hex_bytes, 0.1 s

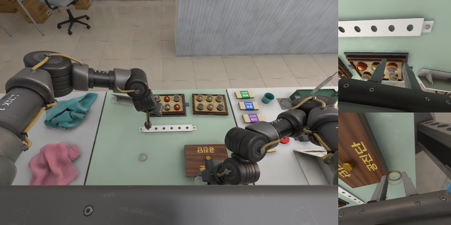R 124 641 91, -35 94 0, 0 0 -100, 34. L -76 659 414, 8 94 34, -97 0 23, 40. Base. Head 0 58. Camera 722, 0 85 53, 100 0 0

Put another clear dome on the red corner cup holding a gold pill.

7D16DE812800800800B4B9297E47A484B7F88C394A800800800800800
